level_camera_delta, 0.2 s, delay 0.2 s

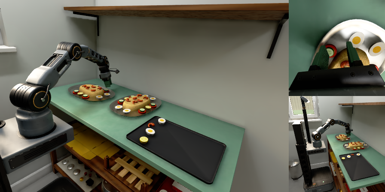R -251 413 1205, 26 97 0, -2 0 -100, 45. Base. Camera 495, 3 38 93, 100 -8 0

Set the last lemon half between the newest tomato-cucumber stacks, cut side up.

R550489400500521500503 B500500500
